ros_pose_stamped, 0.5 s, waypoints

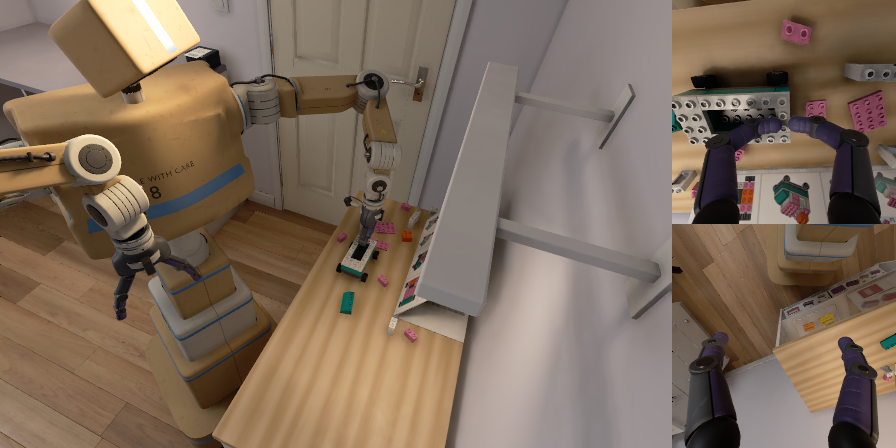R 283 -122 1043, 0 0 -100, 0 100 0, 126, tips 0 -74 146, 0 74 147. L 291 453 835, 0 -3 -100, -43 90 -2, 6, tips 0 12 130, 0 -10 130. Base. Camera 811 -146 1660, -53 48 -70, 63 77 5
right_pose: {position: {x: 0.2830, y: -0.1216, z: 1.0428}, orientation: {x: 0.000, y: -1.000, z: 0.001, w: 0.001}}
right_gripper: {position: 0.1261}
right_thumb: {thumb_x: 0.0000, thumb_y: -0.0744, thumb_z: 0.1461}
right_index: {index_x: 0.0000, index_y: 0.0736, index_z: 0.1467}
left_pose: {position: {x: 0.2914, y: 0.4533, z: 0.8347}, orientation: {x: 0.220, y: -0.975, z: 0.013, w: 0.001}}
left_gripper: {position: 0.0055}
left_thumb: {thumb_x: 0.0000, thumb_y: 0.0124, thumb_z: 0.1301}
left_index: {index_x: 0.0000, index_y: -0.0097, index_z: 0.1297}
base: {forward: 0.0000, left: 0.0000, turn_left: 0.000}

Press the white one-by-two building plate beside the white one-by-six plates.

left_pose: {position: {x: 0.2912, y: 0.4526, z: 0.8415}, orientation: {x: 0.220, y: -0.975, z: 0.012, w: 0.001}}
left_gripper: {position: 0.0071}
left_thumb: {thumb_x: 0.0000, thumb_y: 0.0135, thumb_z: 0.1301}
left_index: {index_x: 0.0000, index_y: -0.0107, index_z: 0.1297}
